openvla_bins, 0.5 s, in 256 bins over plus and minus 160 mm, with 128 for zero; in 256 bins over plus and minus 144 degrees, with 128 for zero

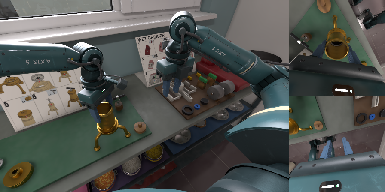R 94 -18 473, 0 75 66, 88 -32 36, 34. L -145 58 478, 1 76 65, -38 60 -70, 64. Base. Camera 513, 0 -75 -66

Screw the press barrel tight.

128 128 128 128 128 128 78 128 128 128 128 147 144 125 128 128 128
